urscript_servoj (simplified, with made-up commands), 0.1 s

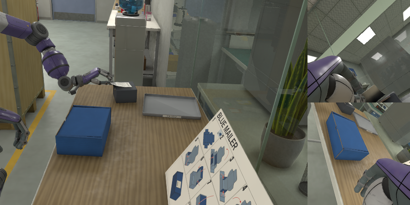R joints 85 93 -75 125 83 -43 -13, 404 -315 161, 7 -13 -99, 72 69 -4, 30, tips 15 25 124, 21 69 125, 4 70 125, -12 70 121. L joints 80 58 -108 85 -55 -76 144, 594 384 99, 87 24 -43, -41 -11 -90, 0, tips 15 -43 124, 21 -53 124, 4 -52 125, -12 -47 121. Torso joints 452. Base. Camera 778 -978 636, 3 90 -42, 100 0 8
right: servoj([1.4921, 1.6158, -1.3025, 2.1902, 1.4437, -0.7543, -0.2220])
right: rq_move(176)
right: set_thumb([0.015, 0.025, 0.124])
right: set_index([0.021, 0.069, 0.125])
right: set_middle([0.004, 0.070, 0.125])
right: set_ring([-0.012, 0.070, 0.121])
left: servoj([1.3937, 1.0052, -1.8839, 1.4876, -0.9576, -1.3242, 2.5180])
left: rq_move(255)
left: set_thumb([0.015, -0.043, 0.124])
left: set_index([0.021, -0.053, 0.124])
left: set_middle([0.004, -0.052, 0.125])
left: set_ring([-0.012, -0.047, 0.121])
set_torso([0.452])
set_base([0.000, 0.000, 0.0000])

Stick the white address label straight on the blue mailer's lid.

right: servoj([1.4857, 1.6536, -1.3157, 2.1701, 1.4682, -0.7099, -0.0578])
right: set_middle([0.004, 0.069, 0.125])
left: servoj([1.4358, 1.0367, -1.8734, 1.5286, -0.9392, -1.2863, 2.4868])
left: set_thumb([0.017, -0.061, 0.116])
left: set_index([0.020, -0.043, 0.120])
left: set_middle([0.005, -0.045, 0.122])
left: set_ring([-0.012, -0.045, 0.120])
set_torso([0.453])
set_base([0.000, 0.000, -0.0001])
